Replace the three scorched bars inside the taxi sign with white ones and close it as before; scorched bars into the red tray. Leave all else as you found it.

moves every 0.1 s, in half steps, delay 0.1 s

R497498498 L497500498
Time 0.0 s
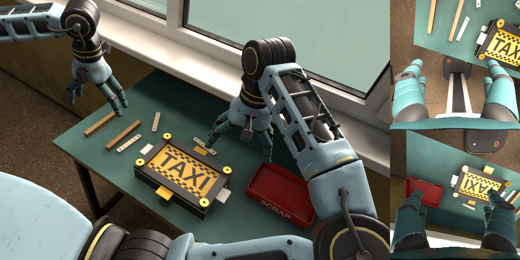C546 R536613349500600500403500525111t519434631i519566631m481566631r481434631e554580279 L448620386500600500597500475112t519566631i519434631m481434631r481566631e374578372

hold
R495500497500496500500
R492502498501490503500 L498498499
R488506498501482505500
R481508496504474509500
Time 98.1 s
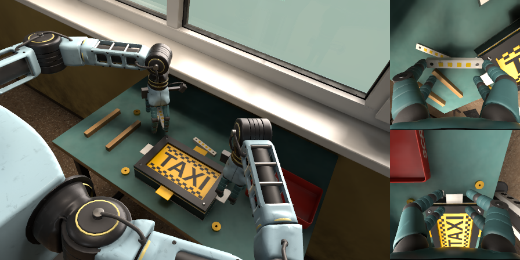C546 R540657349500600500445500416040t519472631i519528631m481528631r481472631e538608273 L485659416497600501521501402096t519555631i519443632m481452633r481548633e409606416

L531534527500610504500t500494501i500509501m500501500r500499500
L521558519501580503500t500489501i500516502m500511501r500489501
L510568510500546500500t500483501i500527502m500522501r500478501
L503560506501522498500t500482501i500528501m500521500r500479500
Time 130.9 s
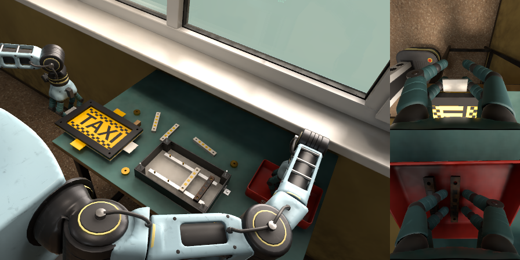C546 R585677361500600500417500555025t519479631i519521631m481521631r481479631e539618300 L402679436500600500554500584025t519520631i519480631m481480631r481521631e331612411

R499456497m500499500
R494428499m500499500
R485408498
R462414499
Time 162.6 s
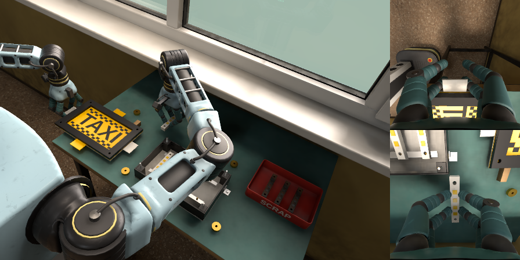C546 R497659415500600501417500555009t519487629i519513630m481513630r481488630e519615341 L402679436500600500554500584025t519520631i519480631m481479631r481521631e331612411

R556498382
R557500380
R558502379
R558500379
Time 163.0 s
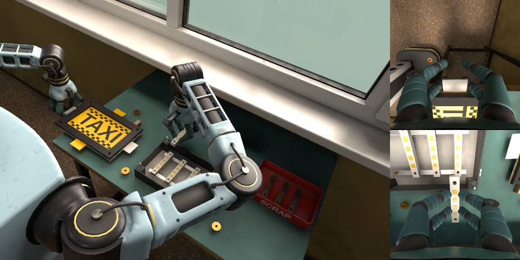C546 R506658396500600502417499555009t519487629i519513630m481513630r481488630e532616324 L402679436500600500554500584025t519520631i519480631m481480631r481521631e331612411

R558502379
R557500380
R555502384 Lr500496499
R548510399
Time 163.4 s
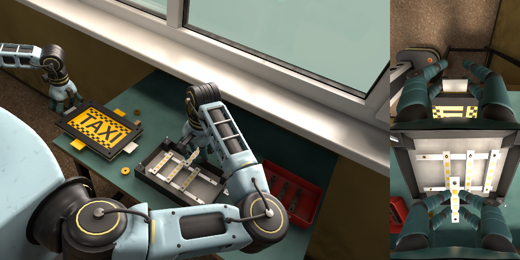C546 R516658375500600501417499555009t519487629i519513630m481513630r481488630e539616303 L402679436500600500554500584025t519520631i519480631m481480631r481521631e331612411

R537528422
R524542449
R512548475
R503540490 Lm500504499
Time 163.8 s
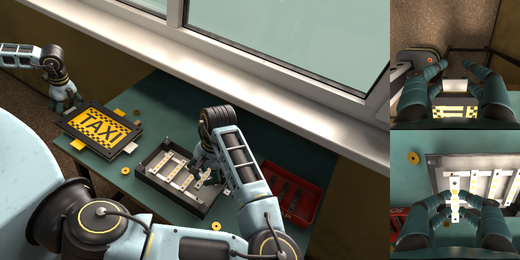C546 R523662361500600501417499555009t519487629i519513630m481513630r481488630e540615286 L402679436500600500554500584025t519520631i519480631m481480631r481521631e331612411

R500526496
hold
R499504497
hold
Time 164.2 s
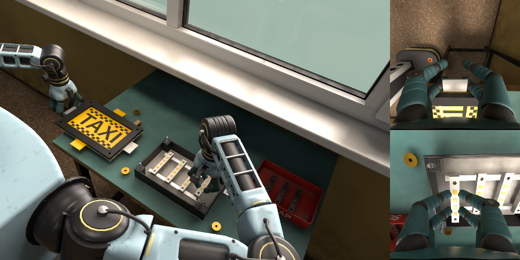C546 R524668360500600500417500555009t519487629i519513630m481513630r481488630e539617285 L402679436500600500554500584025t519520631i519480631m481480631r481521631e331612411

hold
hold
R498512499 Lm500503500r500496500
R497524498
R498528496
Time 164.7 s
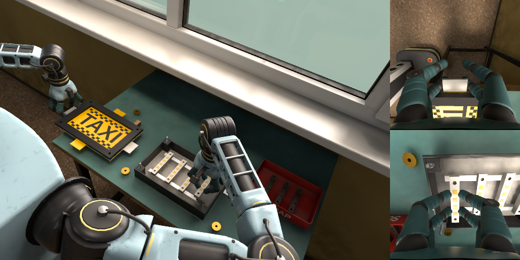C546 R524669360500600500417500555009t519487629i519513630m481513630r481488630e539617285 L402679436500600500554500584025t519520631i519480631m481479631r481521631e331612411

R499522497
R499516497t500520490m500466478r500534478 Lm500504499
R499512497
R499510497
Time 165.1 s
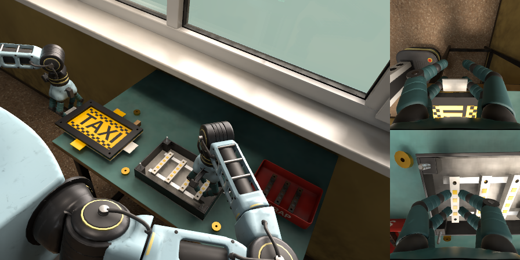C546 R524673360500600500417500555009t519487629i519513630m481513630r481488630e539618285 L402679436500600500554500584025t519520631i519480631m481479632r481521632e331612411

Lr500495498
Lm500505498
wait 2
Rt500511496i500482492m500481491r500519491
Rt500501500i500499500m500499500r500499500
Rt500498500i500502500m500502500r500498500 Lr500496499
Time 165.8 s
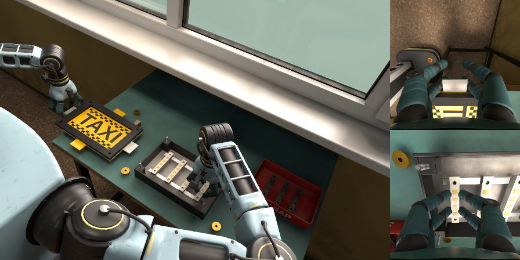C546 R524674360500600500417500555010t519487630i519513630m481513630r481487630e539618285 L402679436500600500554500584025t519520631i519480631m481479631r481520631e331612411

Rt500496500i500504500m500504500r500496500
Rt500496500i500504500m500504500r500497500
hold
Rt500498500i500503500m500503500r500496500 Lr500497499
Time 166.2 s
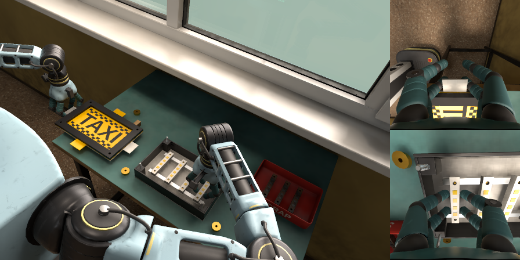C546 R524674360500600500417500555019t519482630i519517630m481518630r481483630e539618285 L402679436500600500554500584025t519520631i519480631m481479631r481520631e331612411

R498498499t500497500i500503500m500503500r500496500
R498482499t500497501i500503501m500503501
R499454497r500498501
R496430500500496500500i500502501
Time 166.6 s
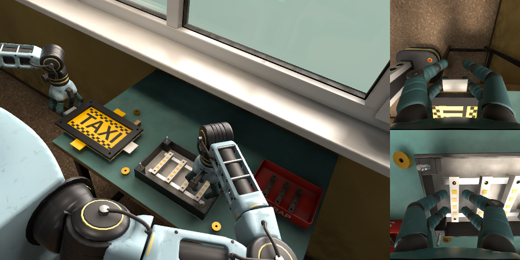C546 R524673360500600500417500555025t519479630i519521631m481521631r481479631e539618285 L402679436500600500554500584025t519520631i519480631m481480631r481521631e331612411

R491418504500492500500m500501500r500499500
R471430515500476500500r500499500e506482531
R445454533500454500500 Lm500504499
R417478549500432500500 Lr500496499
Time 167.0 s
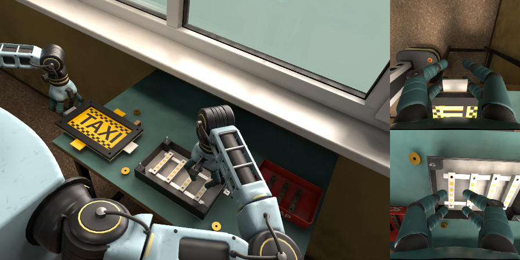C546 R521660361500600501412500548027t519478631i519522631m481522631r481478631e540615287 L402679436500600500554500584025t519520631i519480631m481480631r481521631e331612411

R398492562500418500500
R388496567500410500500
R385498568500408500500
R384498567500406500500
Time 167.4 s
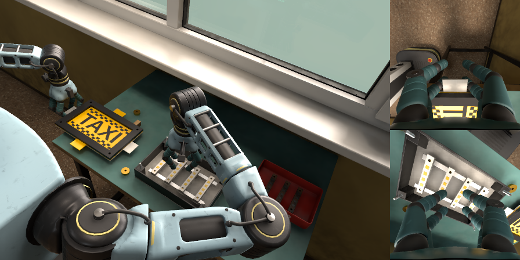C546 R503658373500600500400500500027t519478631i519522631m481522631r481478631e539617303 L402679436500600500554500584025t519520631i519480631m481480631r481521631e331612411

R384498567502406501500
R384498567502406501500
R385496568502408501500
R396504561502416501500
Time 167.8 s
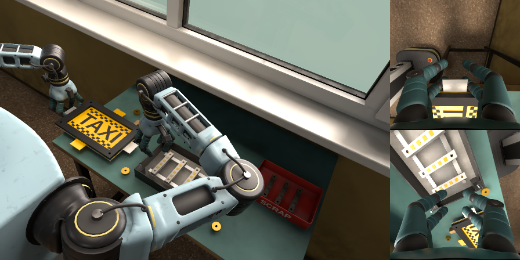C546 R483658385500600499416500446027t519478631i519522631m481522631r481478631e531618324 L402679436500600500554500584025t519520631i519480631m481480631r481521631e331612411

R415512548502432501500
R443526532502452501500
R471536515 Lm500503500
R491538504
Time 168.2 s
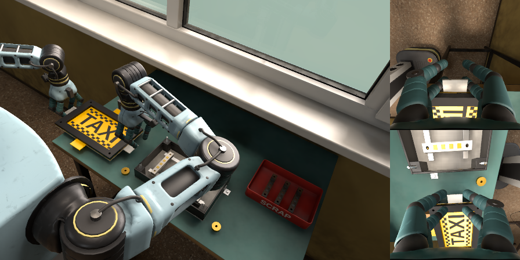C546 R469661393501600499443500418027t519478631i519522631m481522631r481478631e521617338 L402679436500600500554500584025t519520631i519480631m481480631r481521631e331612411

R498526499
R501514498502500501500 Lm500504499
Lr500495499
hold
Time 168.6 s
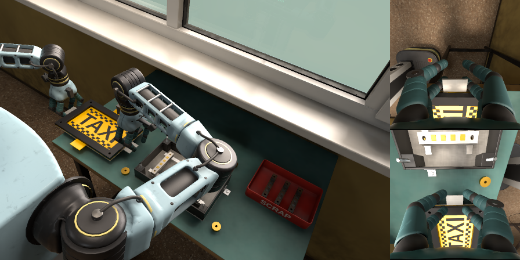C546 R468665394500600500445500416027t519478631i519522631m481522631r481478631e520620339 L402679436500600500554500584025t519520631i519480631m481479632r481521631e331612411

hold
R500516496502500501500t500494500i500506500m500506500r500494500
R500536496t500486500i500514500m500514500r500486500
R500548496
R501548498
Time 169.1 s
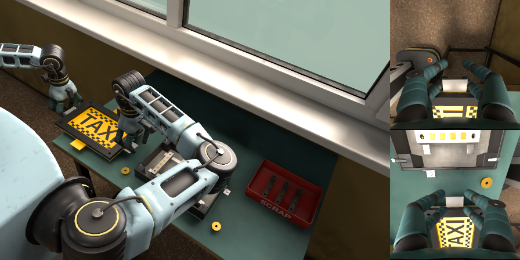C546 R468668394500600500445500416038t519472631i519527631m481527631r481473631e520621338 L402679436500600500554500584025t519520631i519480631m481479631r481520631e331612411

R501544498
R501536498 Lm500504498
R500524496
hold
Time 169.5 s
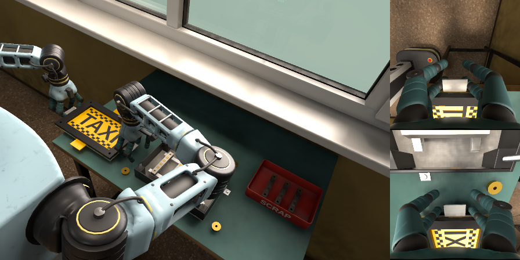C546 R468676394500600500445500416054t519465631i519535631m481535631r481465631e520624337 L402679436500600500554500584025t519520631i519480631m481479631r481520631e331612411

Lr500496499
hold
hold
Rt500512500i500488500m500488500r500512500 Lm500504499
hold
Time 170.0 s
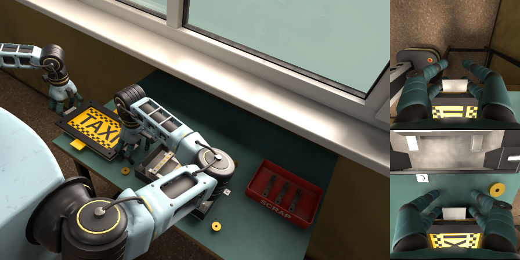C546 R468678394500600500445500416054t519465631i519535631m481536631r481464631e520625337 L402679436500600500554500584025t519520631i519480631m481479631r481520631e331612411

Rt500512500i500488500m500488500r500512500
Rt500502500i500496499m500496499r500504499
Rt500503499i500493498m500493498r500507498
Rt500505498i500489496m500488496r500513496
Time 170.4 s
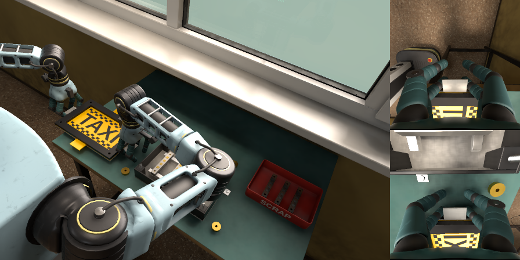C546 R468678394500600500445500416030t519477631i519523631m481525631r481474631e520625337 L402679436500600500554500584025t519520631i519480631m481479631r481520631e331612411

Rt500507498i500489496m500487496r500514496
Lm500504499r500497498
Rt500502499i500497499 Lm500504500r500497499
hold
